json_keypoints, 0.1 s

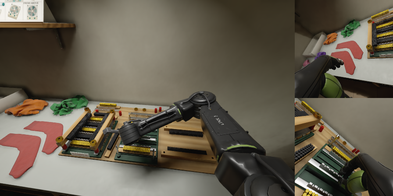R 480 -198 92, 11 -13 -98, 79 -59 17, 0, tips 15 39 124, 24 53 126, 6 53 125, -10 43 56, -22 42 51. L 473 291 263, 0 0 -100, -100 0 0, 96, tips 15 12 123, 21 -106 124, 4 -106 125, -13 -107 122, -28 -104 102. Base. Camera 101 -42 592, 73 -42 -54, -50 -87 0
{"right": {"points": [466.5, -182.1, 209.7, 471.6, -192.3, 89.9, 487.4, -204.1, 93.2], "thumb": [14.9, 39.1, 124.0], "index": [24.0, 52.8, 125.8], "middle": [5.7, 53.0, 125.0], "ring": [-10.1, 43.2, 55.9], "little": [-21.8, 41.6, 51.1]}, "left": {"points": [473.1, 291.6, 383.1, 415.0, 291.2, 263.2, 531.0, 291.5, 263.0], "thumb": [15.1, 12.0, 123.1], "index": [21.1, -105.7, 124.2], "middle": [4.0, -106.2, 125.3], "ring": [-12.5, -106.9, 121.5], "little": [-28.1, -104.4, 102.2]}, "base": [0.0, 0.0, 0.000]}

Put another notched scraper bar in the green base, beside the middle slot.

{"right": {"points": [465.8, -184.4, 209.8, 471.1, -194.3, 89.9, 486.9, -206.0, 93.3], "thumb": [16.9, 55.7, 117.1], "index": [21.6, 43.5, 122.1], "middle": [6.0, 44.8, 120.6], "ring": [-10.4, 42.6, 56.0], "little": [-21.1, 40.8, 51.0]}, "left": {"points": [472.7, 290.6, 382.8, 414.4, 290.3, 262.9, 530.4, 290.5, 262.7]}, "base": [0.0, -0.1, 0.000]}
